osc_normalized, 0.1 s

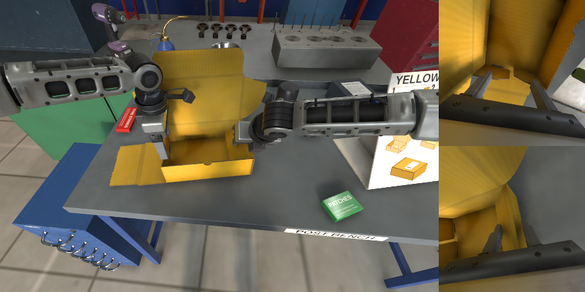R 515 -72 58, 48 22 -85, 11 -97 -19, 41. L 489 152 84, 0 0 -100, -99 -11 0, 82. Base. Head 0 49. Camera 115 0 496, 66 0 -75, 0 -100 0

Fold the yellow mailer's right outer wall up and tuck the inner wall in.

[0.002, -0.013, -0.034, -0.074, -0.011, 0.004, 0.27, 0.000, 0.000, 0.000, 0.000, 0.000, 0.000, -0.51, 0.000, 0.000, 0.000, 0.000, 0.000]
